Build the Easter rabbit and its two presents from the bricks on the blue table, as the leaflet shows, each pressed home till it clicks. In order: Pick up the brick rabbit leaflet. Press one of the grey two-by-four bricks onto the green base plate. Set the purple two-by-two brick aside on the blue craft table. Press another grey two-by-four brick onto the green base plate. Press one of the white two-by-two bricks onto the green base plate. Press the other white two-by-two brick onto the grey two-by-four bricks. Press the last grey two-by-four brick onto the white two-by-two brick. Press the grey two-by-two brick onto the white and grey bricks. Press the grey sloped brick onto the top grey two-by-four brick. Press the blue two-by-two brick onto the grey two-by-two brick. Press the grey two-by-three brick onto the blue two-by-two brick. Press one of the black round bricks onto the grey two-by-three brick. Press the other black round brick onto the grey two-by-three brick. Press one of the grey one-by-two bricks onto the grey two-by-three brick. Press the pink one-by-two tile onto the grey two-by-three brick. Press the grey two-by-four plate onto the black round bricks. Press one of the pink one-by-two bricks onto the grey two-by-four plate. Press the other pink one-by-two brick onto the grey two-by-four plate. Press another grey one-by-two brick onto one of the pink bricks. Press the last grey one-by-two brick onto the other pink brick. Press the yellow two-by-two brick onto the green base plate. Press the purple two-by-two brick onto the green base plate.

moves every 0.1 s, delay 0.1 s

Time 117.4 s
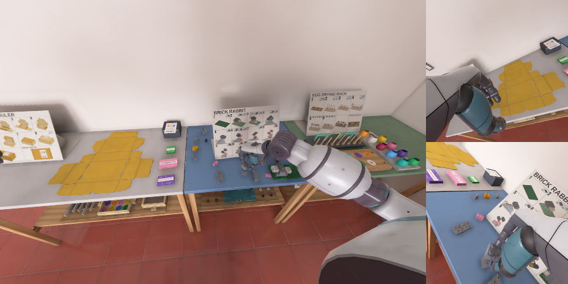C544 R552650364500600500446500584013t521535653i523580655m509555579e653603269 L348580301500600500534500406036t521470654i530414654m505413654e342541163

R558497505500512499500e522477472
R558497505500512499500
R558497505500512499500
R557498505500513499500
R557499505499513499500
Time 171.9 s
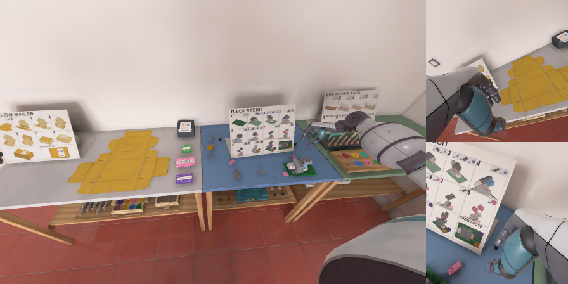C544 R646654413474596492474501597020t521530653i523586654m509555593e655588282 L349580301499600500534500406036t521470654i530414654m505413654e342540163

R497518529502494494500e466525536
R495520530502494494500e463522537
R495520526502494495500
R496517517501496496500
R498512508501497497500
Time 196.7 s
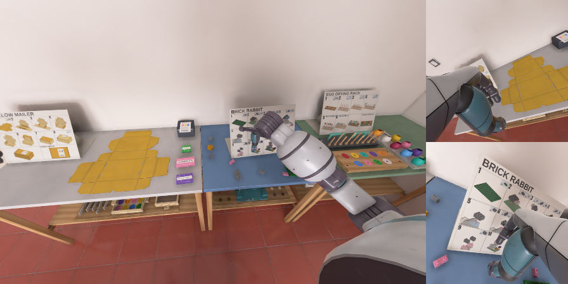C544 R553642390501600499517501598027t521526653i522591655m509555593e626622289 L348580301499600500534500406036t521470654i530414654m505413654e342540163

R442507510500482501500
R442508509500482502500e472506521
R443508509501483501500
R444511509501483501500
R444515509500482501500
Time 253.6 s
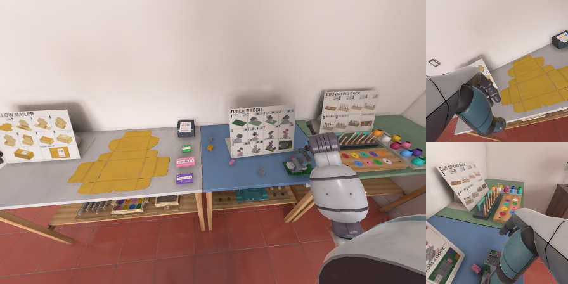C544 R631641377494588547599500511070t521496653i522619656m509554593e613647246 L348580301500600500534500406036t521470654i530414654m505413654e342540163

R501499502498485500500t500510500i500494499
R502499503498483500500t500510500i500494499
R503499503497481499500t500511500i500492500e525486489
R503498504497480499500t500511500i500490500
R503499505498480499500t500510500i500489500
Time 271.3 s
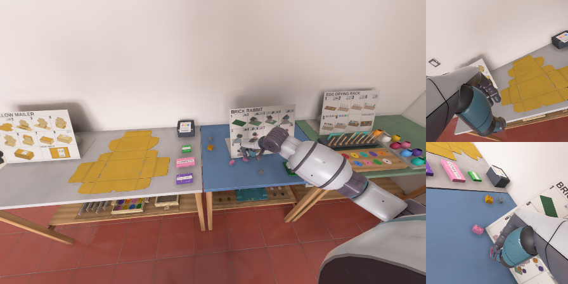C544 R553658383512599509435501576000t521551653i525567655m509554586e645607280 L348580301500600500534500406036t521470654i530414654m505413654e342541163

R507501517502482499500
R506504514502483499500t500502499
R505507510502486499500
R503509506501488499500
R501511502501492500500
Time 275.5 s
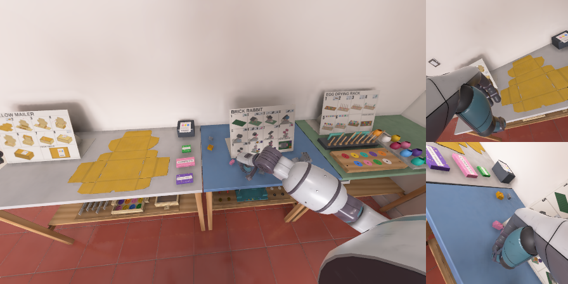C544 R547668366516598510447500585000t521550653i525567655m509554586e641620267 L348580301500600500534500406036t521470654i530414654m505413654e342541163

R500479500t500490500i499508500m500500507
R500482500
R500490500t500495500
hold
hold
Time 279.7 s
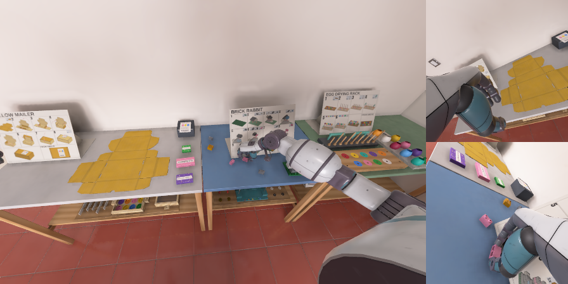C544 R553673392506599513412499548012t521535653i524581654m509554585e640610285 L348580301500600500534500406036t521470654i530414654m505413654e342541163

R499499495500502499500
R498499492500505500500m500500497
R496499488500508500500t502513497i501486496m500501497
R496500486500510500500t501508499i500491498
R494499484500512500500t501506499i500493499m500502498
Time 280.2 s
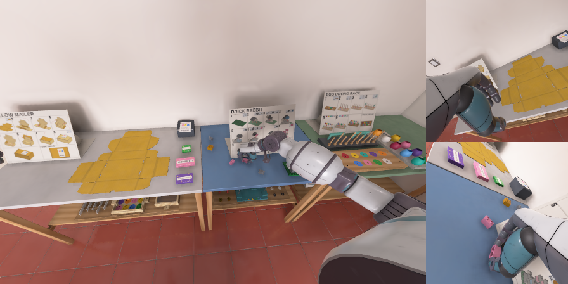C544 R552673388508599512416500555013t521535653i523581655m509554580e642610282 L348580301500600500534500406036t521470654i530414654m505413654e342541163

R494500481500514500500t501509498i501491498
R493500480500515500500t502511497i502489497
R493500479500517500500t502512497i502488497
R492500479500518500500t502514497i502486497
R493500480500518499500t502516496i502485496
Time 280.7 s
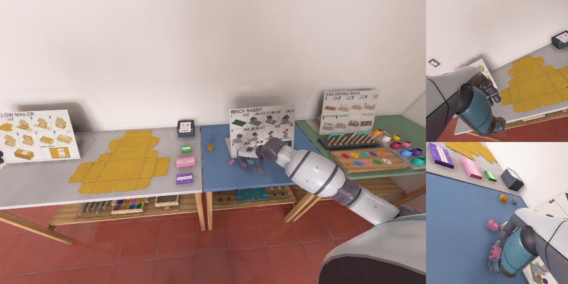C544 R549673378510599509433500575014t522534653i523581655m509556578e641618272 L348580301500600500534500406036t521470654i530414654m505413654e342541163

R493500481500517499500i502484495
R494499483500516499500
R495500485500514500500
R496500488500512500500
R497501490500509499500
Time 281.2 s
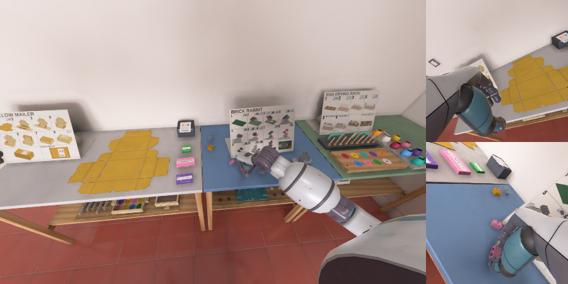C544 R546672369512599506456500590014t522534653i523581655m509556578e635627264 L348580301500600500534500406036t521470654i530414654m505413654e342541163

R497502493500506499500
R498502497500503499500t502514497i502487497
R500502499t501509498i501492498
Rt501507499i501494499
hold
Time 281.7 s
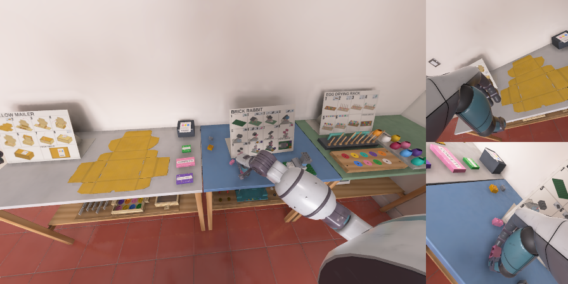C544 R546673367514599505463500593014t522534653i523581655m509556578e632630262 L348580301500600500534500406036t521470654i530414654m505413654e342541163

Ri501493498
Rt501505499i501494499
R500500500t500502500i500498500
R500499500t500499500i500501500
hold
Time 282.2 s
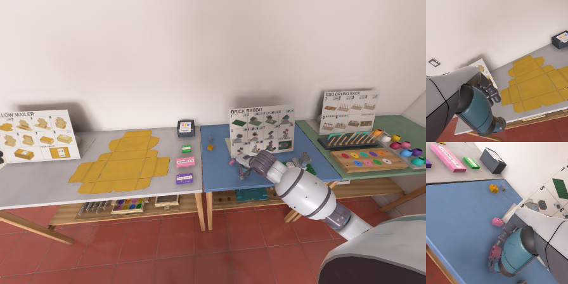C544 R546673367514599505463500593016t522533654i523582655m509556578e632630263 L348580301500600500534500406036t521470654i530414654m505413654e342541163

R500499500t500499500i500501500
Rt500499500i500501500
Rt500497500i499503500
Rt500495500i499505500m500499504
Rm500498508
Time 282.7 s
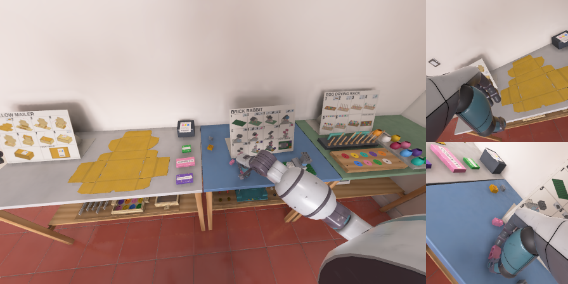C544 R546673367514599505463500593021t521530654i522586655m509556579e632630263 L348580301500600500534500406036t521470654i530414654m505413654e342541163

Rm500498509
Rm500499509
R500496500m499501506
R500489500m500500503
R501483501499500503500t500498500i500501500m500501502
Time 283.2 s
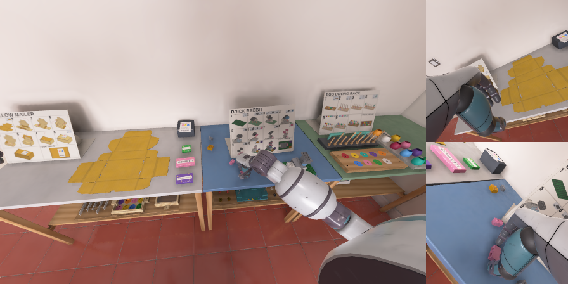C544 R546671367514599505463500593024t521527654i522589655m509554591e633629263 L348580301500600500534500406036t521470654i530414654m505413654e342541163

R502483501497500507500t500497500i500503500
R505486501495500511500
R507491502494500513500
R509495504494500515500
R509498504493500517500
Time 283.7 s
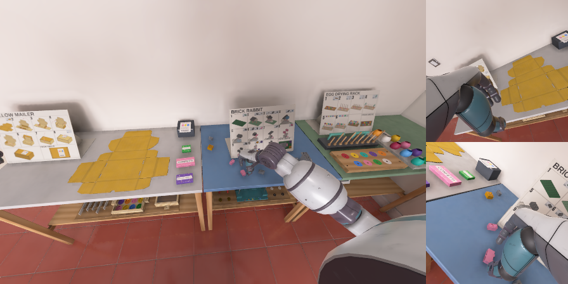C544 R547665367496600498463501593028t521525654i522592655m509555592e638625262 L348580301500600500534500406036t521470654i530414654m505413654e342541163

R510500504493500518500
R510501504493500518500
R510501505493500518500
R510500505493500518500
R510500504493500518500
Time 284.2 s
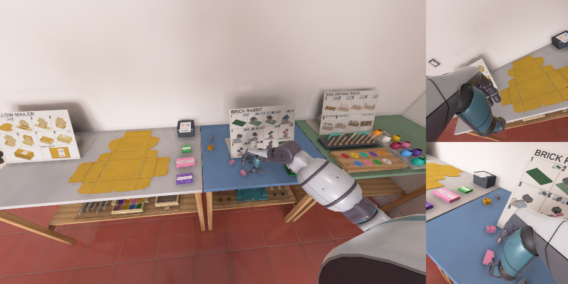C544 R550664369466593486463501593028t521525654i522592655m509555592e642622258 L348580301500600500534500406036t521470654i530414654m505413654e342541163

R510500504493501518500
R509500504493501517500
R508501504494500516500
R507503503495500514500
R505506502495500512500
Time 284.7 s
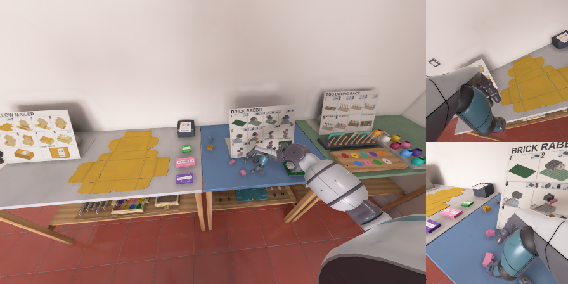C544 R554664370442578476463500593028t521525654i522592655m509555592e641624255 L348580301500600500534500406036t521470654i530414654m505413654e342541163

R503508502496500509500
R501511501498500506500
R500510500499500503500
R500506500
hold
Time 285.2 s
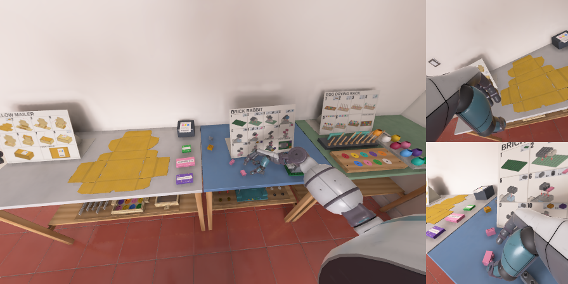C544 R554668371434571474463500593028t521525654i522592655m509555592e637628254 L348580301500600500534500406036t521470654i530414654m505413654e342541163

hold
hold
R498503498
R495506497
R491510495
R489512495t500503500i500496500
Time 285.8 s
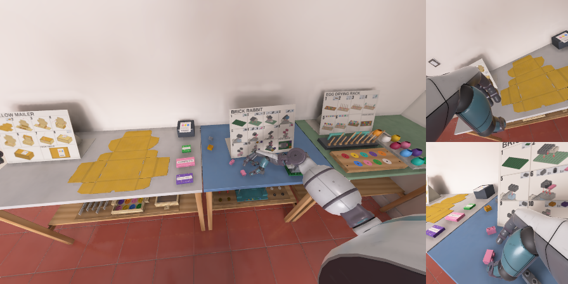C544 R553670370435571474463501593028t521525654i522592655m509555592e636629254 L348580301500600500534500406036t521470654i530414654m505413654e342541163

R489512495t500507500i500492500
R491509497t500510500i501490500
R495505498t500511500i501489500
Rt500510500
Rt500503498i501494498
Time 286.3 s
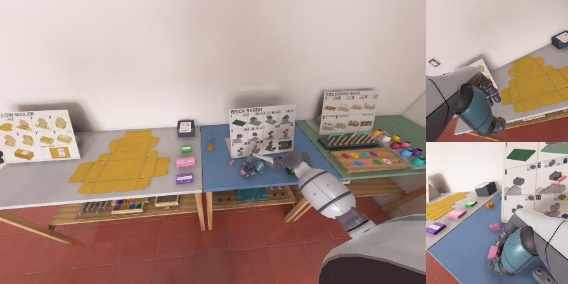C544 R549674368435571474463501593014t522534654i523582656m509555592e634631253 L348580301500600500534500406036t521470654i530414654m505413654e342541163

Rt501513496i503484495m500500497
Rt501521492i504475491m500499496
Rt501518495i503481494
Rt501521494i503479493m500500496
Rt501519495i503481494m500500496
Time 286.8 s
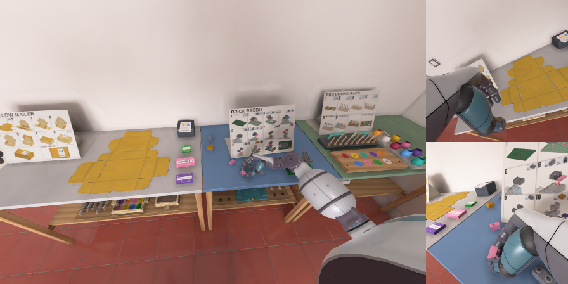C544 R549674368435571473463501593013t522534653i523580655m509554588e634631253 L348580301500600500534500406036t521470654i530414654m505413654e342541163

Rt500512497i502488497m500500496
R500497501500499500500t500511497m500500496
R500491500500499499500m500500496
R499489500501498496500m500500496
R499491499503497493500
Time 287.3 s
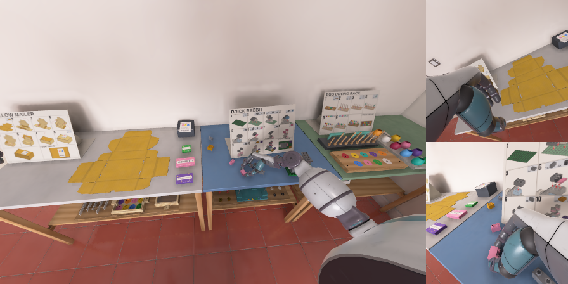C544 R549671368436572473462501592014t521533653i523580655m509554581e636630254 L348580301500600500534500406036t521470654i530414654m505413654e342541163

R498494500505495490500m500501498
R497494499506493487500
R496493499507492485500
R495492499508492484500t502513497i502487496m500501499
R495492498509492484500t502512498i502488497
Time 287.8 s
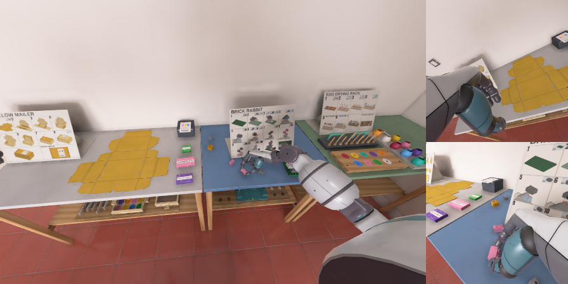C544 R548669368457587476452501588014t521533653i523580655m509555579e641623260 L348580301500600500534500406036t521470654i530414654m505413654e342541163

R495492498510492484500t502513497i502487496
R495492498510491485500
R495493498510491485500t501512497i501489497
R496494497510492485500t502514497i502488497
R496495497511492485500t501512497i501489497
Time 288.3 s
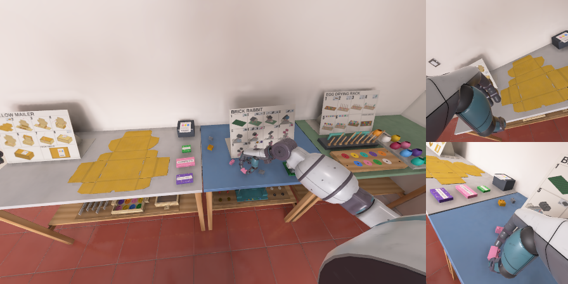C544 R547666367485598488440501580014t521533653i523580655m509556579e644617266 L348580301500600500534500406036t521470654i530414654m505413654e342541163

R496496497512492486500t502512497e501497505
R496498497512491486500e500499503
R497499497512492487500
R497499498513492487500
R497501496513492487500
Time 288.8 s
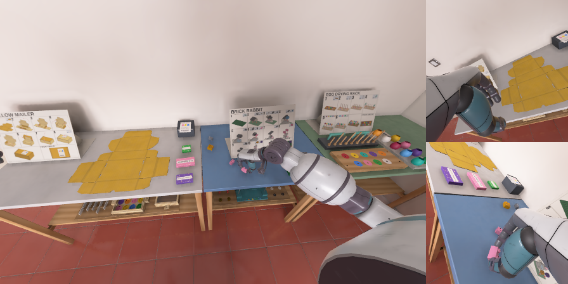C544 R547665367509599509429500570014t522534653i523580655m509556579e644616268 L348580301500600500534500406036t521470654i530414654m505413654e342541163

R496502496514492487500
R497503496514492488500
R496504496514492488500t501513497i502487497
R497504495514492489500t501512497i502488497
R497505495515492489500t501513497i502487497
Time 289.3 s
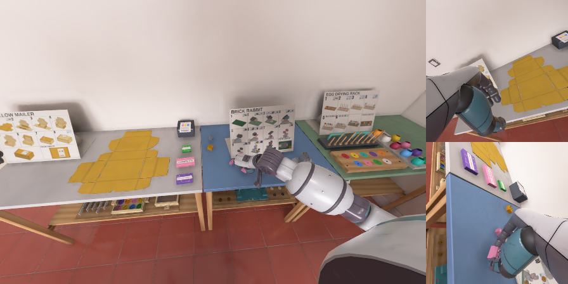C544 R546666366526590534420501560014t522534653i523580655m509556579e644617265 L348580301500600500534500406036t521470654i530414654m505413654e342541163

R497505495515492490500t501512497i502488497
R497505496514493490500
R498504497513494492500
R499504497511494493500
R500505498509495495500
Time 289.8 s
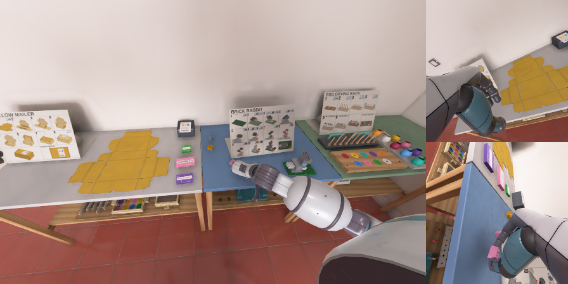C544 R545667365533575557413501550014t522534653i523580655m509556579e644620259 L348580301500600500534500406036t521470654i530414654m505413654e342541163

R500507499506497497500
R500508499
hold
hold
hold
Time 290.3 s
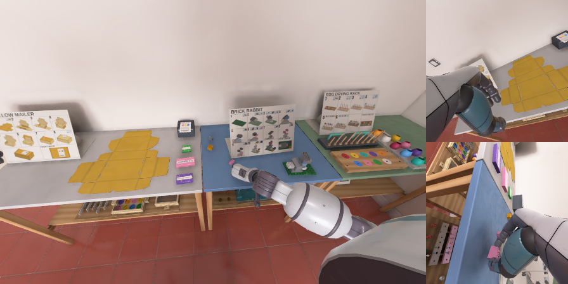C544 R545669365534571562412500547014t522534653i523580655m509556579e643621256 L348580301500600500534500406036t521470654i530414654m505413654e342541163

R500505500
R500509500
R499511500
R499507500
R500504500
hold
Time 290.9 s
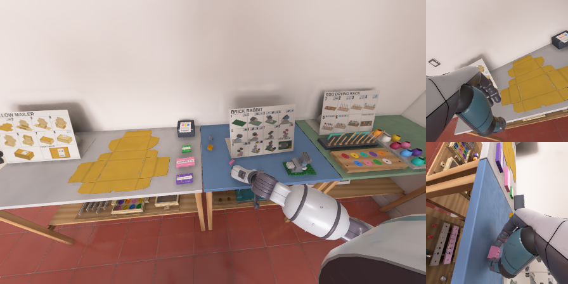C544 R545673365534571562412500547014t522534653i523580655m509556579e642623255 L348580301500600500534500406036t521470654i530414654m505413654e342541163

Rt502514497i502485496
Rt502517496i502483495
Rt502520495i503480494
Rt501510498i501490498
R500499500t500499500i501500500
Ri500501500
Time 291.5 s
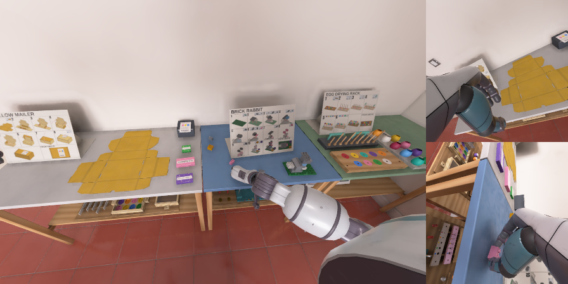C544 R545673365534571562412500547014t522534653i523581655m509556579e642623255 L348580301500600500534500406036t521470654i530414654m505413654e342541163

R500499500t500499500
Rt500499500i500501500
Ri500501500
Rt500495500i499505500m500500501
Rt500495500i499506500m500499506
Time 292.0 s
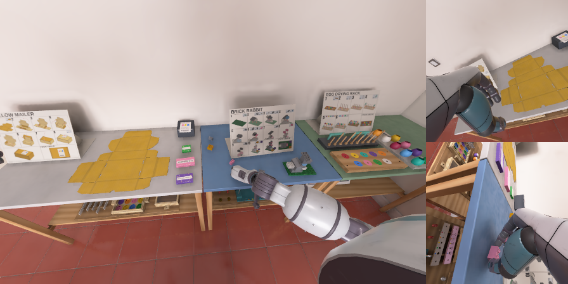C544 R545673365534571562412500547018t522531653i523583655m509556579e642623255 L348580301500600500534500406036t521470654i530414654m505413654e342541163

Rm500500507
Rt500499500m500500507
R499498500m500500507
R500491500m499499506
R500483500m499499505
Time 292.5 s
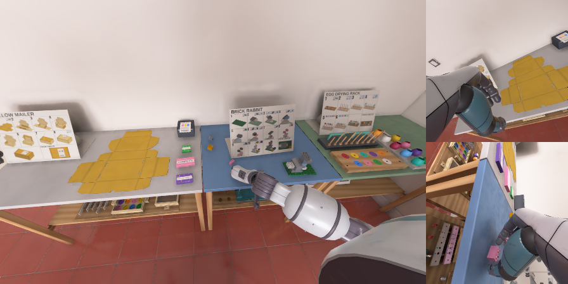C544 R545672365534571562412500547025t521527653i522589655m509555589e642623256 L348580301500600500534500406036t521470654i530414654m505413654e342541163

R501476501498500501500
R501475501494500503500t500499500i500501499
R502483504489500506500t500498500i500502499
R503494505485500508500
R504499507483500509500
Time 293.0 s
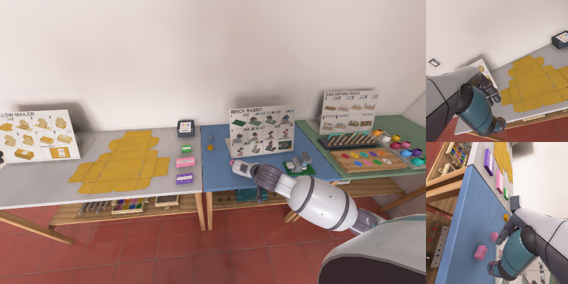C544 R545663366530578555412500547026t521526653i522590654m508554593e647614264 L348580301500600500534500406036t521470654i530414654m505413654e342541163

R504499506483500509500
R503498506485500508500
R502500504488500507500
R501506503492500505500
R501511501495500503500
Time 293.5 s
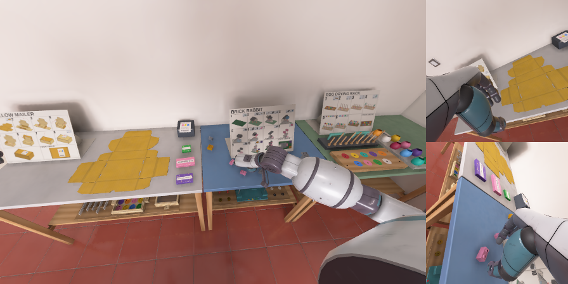C544 R546663367519592534412500547027t521525653i522591654m508554593e651605272 L348580301500600500534500406036t521470654i530414654m505413654e342541163

hold
R500503500
hold
hold
hold
R501504501
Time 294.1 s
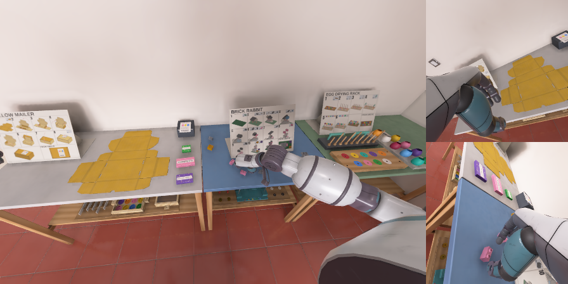C544 R546666367517594531412500547027t521525653i522591654m508554593e650606272 L348580301500600500534500406036t521470654i530414654m505413654e342541163

R501507501500499500500
R501512500
R501514500t500502500
R500514500t500505500i500496500
R500510500t500509500i500493500
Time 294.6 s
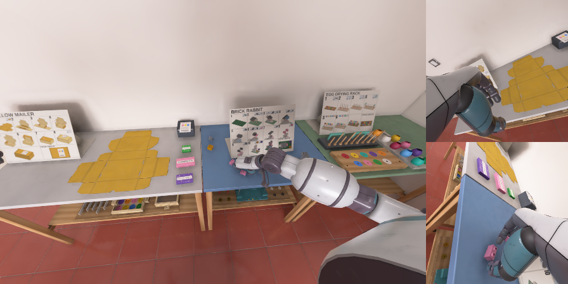C544 R546671367517594531411501547025t521527653i522590654m508554593e649607271 L348580301500600500534500406036t521470654i530414654m505413654e342541163

R500506500t500511500i501490500
Rt500510500i501490500
Rt500501500
Rt500504498i500495498m500500499
Rt501512496i501489496m501500496
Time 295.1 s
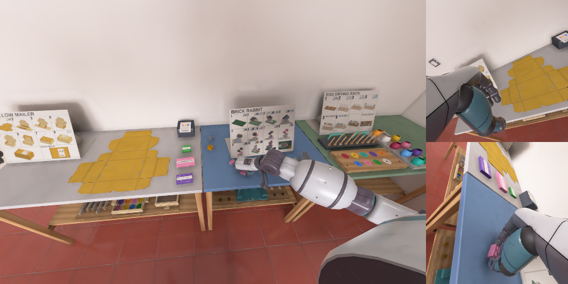C544 R546673367517594531411500547014t521533653i523582655m508554592e649608271 L348580301500600500534500406036t521470654i530414654m505413654e342541163

Rt502520494i502485495
Rt502518495m500500496
Rt502518495i502483496m500500496
Rm500500496
R500495500m500500496
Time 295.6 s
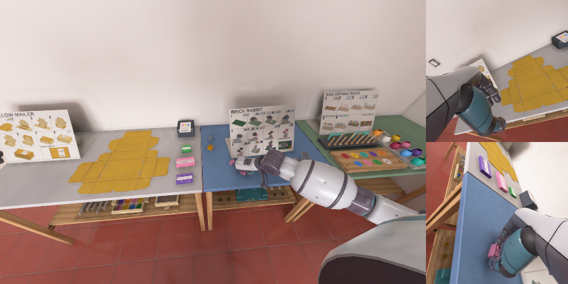C544 R546673367517594531411500547012t521536652i523582654m509554586e649608271 L348580301500600500534500406036t521470654i530414654m505413654e342541163

R500488500m500500496
R502479501
R504472501i503483495m500500496
R511467501499502501500
R520464502498504501500
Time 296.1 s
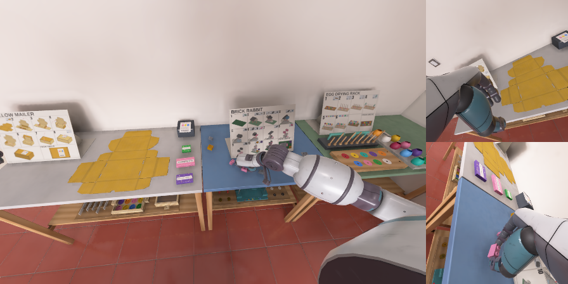C544 R548662368517594531412500547012t521536652i523582654m509555580e653602272 L348580301500600500534500406036t521470654i530414654m505413654e342541163

R531465504498507501500m500501499
R540469506498509501500
R543476506498509501500e524453492
R541483505e521452492
R536488504499502500500e517458492
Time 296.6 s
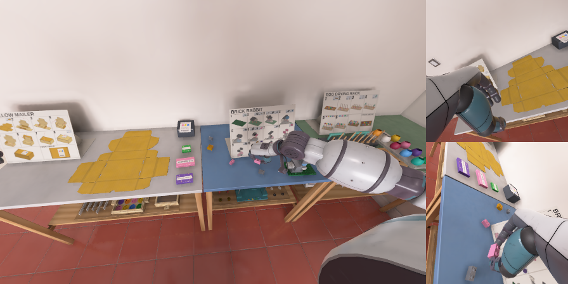C544 R566648370518595526418500558013t521536652i524582654m509555579e664579270 L348580301500600500534500406036t521470654i530414654m505413654e342541163

R533489504499500500500e513472487
R532490502499497500500e508493480
R532489502500494500500e505509473
R535491501500492500500e503516471
R541489502501488499500e501518471
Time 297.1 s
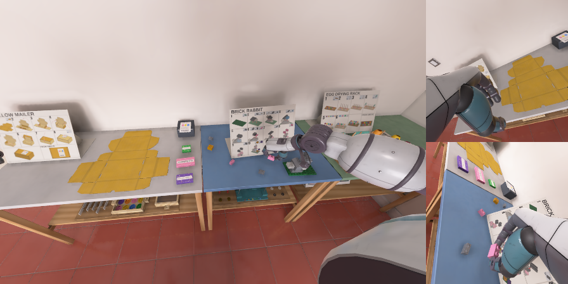C544 R583642372516595527414500552013t521536652i524582654m509555579e669576259 L348580301500600500534500406036t521470654i530414654m505413654e342541163

R548489501500484499500e501515472
R551489501501481499500t503518495e500513476
R552490500501481499500
R553492499501481499500
R554492499500482499500
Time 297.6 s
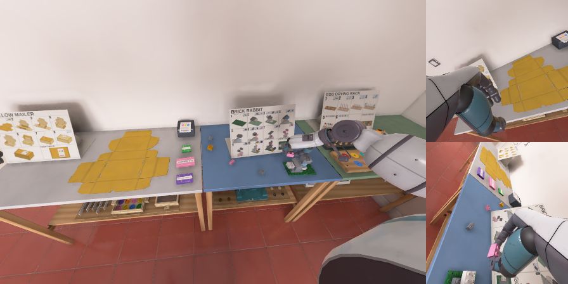C544 R607636372507594533403499523013t521536653i524582654m509555579e669583247 L348580301500600500534500406036t521470654i530414654m505413654e342541163

R552494499500483499500
R547498499500485499500
R539505499500487499500
R529510500500489499500
R517515500499492498500e501495506
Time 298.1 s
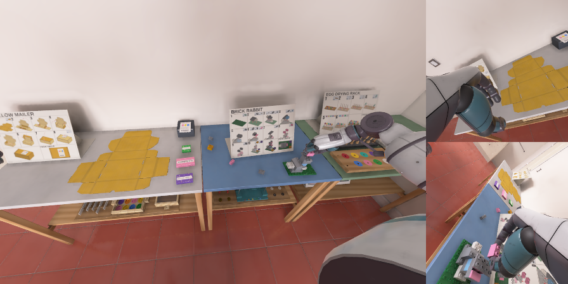C544 R628636371498593536400499498013t521536653i524582654m509555579e668585247 L348580301500600500534500406036t521470654i530414654m505413654e342541163

R507515500
R501509500
hold
R500500500500500500500
hold
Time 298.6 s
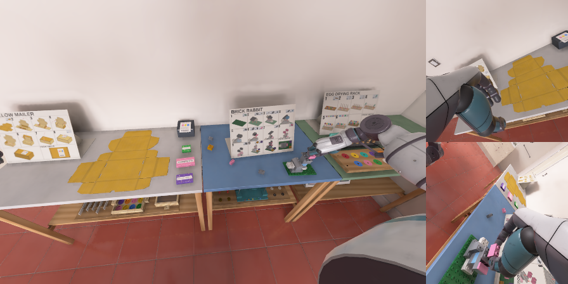C544 R630640371498594535400500495013t521536653i524582654m509555579e668584248 L348580301500600500534500406036t521470654i530414654m505413654e342541163

R500501500
R500503500501501500500
R501506499502503501500
R501507498503503502500
R501507499
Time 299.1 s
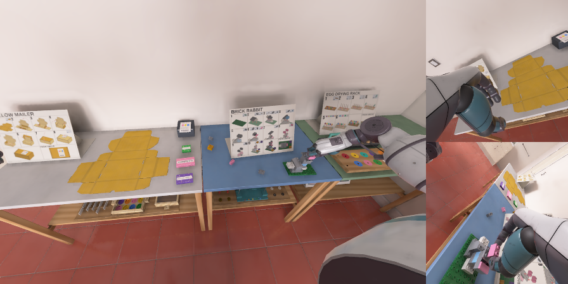C544 R631642371498593537400499497013t521536653i524582654m509555579e667587246 L348580301500600500534500406036t521470654i530414654m505413654e342541163

R500505500
R499504502
R499502501
R499501499t504518495
R500500499
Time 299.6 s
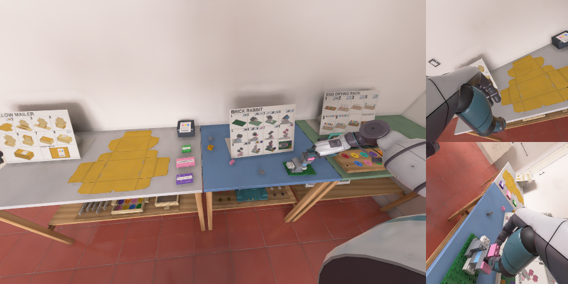C544 R630644371498593538400498498013t522536653i524582654m509555579e667588245 L348580301500600500534500406036t521470654i530414654m505413654e342540163

R501501501
R500501502
R499501501
hold
R500502500
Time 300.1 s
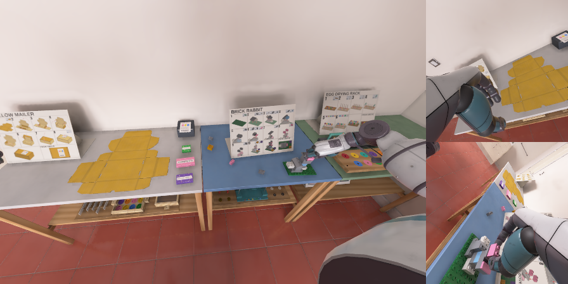C544 R630644371498593538400498498013t523535653i524581654m509555579e667588246 L348580301500600500534500406036t521470654i530414654m505413654e342541163

hold
R500503500
hold
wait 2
R501503500
R501504501
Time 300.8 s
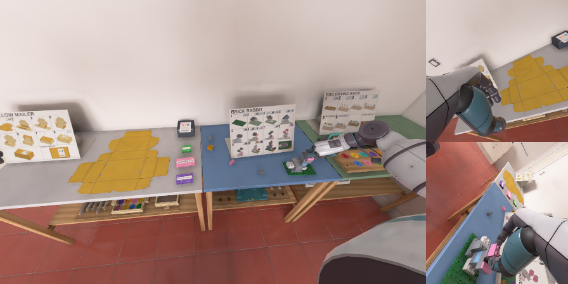C544 R630644372498592538400498498013t522536653i524582654m509555579e667588246 L348580301500600500534500406036t521470654i530414654m505413654e342541163

hold
R500503501
hold
hold
R501503500
R501504500
